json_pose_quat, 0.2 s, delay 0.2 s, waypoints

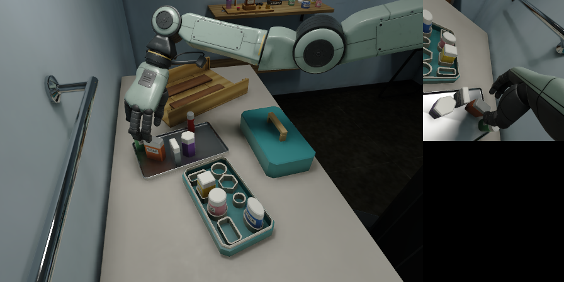R 809 -212 118, 15 -9 -98, 50 87 0, 46, tips 20 23 148, 31 88 150, 9 88 150, -13 48 80. Base. Camera 739 336 553, -13 -73 -67, -99 17 0
{"arm": {"position": [0.809, -0.212, 0.118], "rotation": [0.084, 0.256, 0.963, -0.023], "gripper": 0.046, "thumb": [0.020, 0.023, 0.148], "index": [0.031, 0.088, 0.150], "middle": [0.009, 0.088, 0.150], "ring": [-0.013, 0.048, 0.080]}, "base": [0.000, 0.000, 0.000]}

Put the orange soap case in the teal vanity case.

{"arm": {"position": [0.809, -0.212, 0.104], "rotation": [0.085, 0.258, 0.962, -0.023], "middle": [0.008, 0.089, 0.150]}}
